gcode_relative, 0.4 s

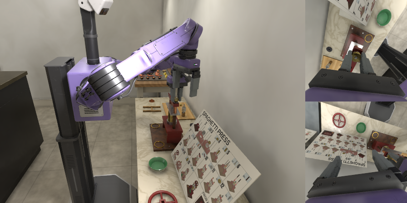R 439 -312 411, 0 0 -100, -41 91 0, 94. L 464 -104 278, 0 0 -100, -98 -19 0, 27. Base. Camera 229 -991 673, 11 90 -41, 99 -12 1

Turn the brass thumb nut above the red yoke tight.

T2 G91 G1 X0.0 Y0.0 Z0.0 A0.0 B0.0 C11.3 S38.0
